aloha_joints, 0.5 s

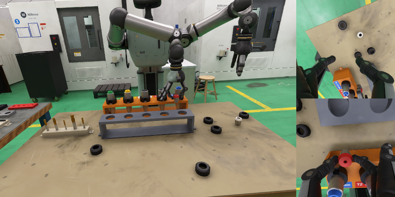R joints 111 -9 -111 88 -66 21 -84, 459 125 140, 1 2 -100, 3 -100 -2, 26, tips 0 -23 144, 23 84 143, 0 20 146, -23 87 142. L joints 148 59 -144 103 -84 26 -81, 471 440 264, -1 -2 -100, 92 -39 0, 44, tips 0 32 145, 23 -103 129, 0 -30 147, -23 -99 132. Torso joints 676. Base. Camera 1265 -28 450, -93 0 -36, 2 100 -5
[2.591, 1.037, -2.510, 1.800, -1.468, 0.451, -1.412, 0.35, 0.000, 0.032, 0.145, 0.023, -0.103, 0.129, 0.000, -0.030, 0.147, -0.023, -0.099, 0.132, 1.933, -0.161, -1.934, 1.531, -1.143, 0.359, -1.465, 0.20, 0.000, -0.023, 0.144, 0.023, 0.084, 0.143, 0.000, 0.020, 0.146, -0.023, 0.087, 0.142, 0.676, 0.000, 0.000, 0.000]

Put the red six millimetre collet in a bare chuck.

[2.590, 1.037, -2.511, 1.799, -1.468, 0.451, -1.413, 0.35, 0.000, 0.031, 0.145, 0.023, -0.103, 0.130, 0.000, -0.030, 0.147, -0.023, -0.104, 0.128, 2.045, 0.037, -1.776, 1.879, -1.229, 0.385, -1.293, 0.09, 0.000, -0.011, 0.140, 0.023, 0.089, 0.139, 0.000, 0.003, 0.139, -0.023, 0.088, 0.141, 0.676, 0.000, 0.000, 0.000]
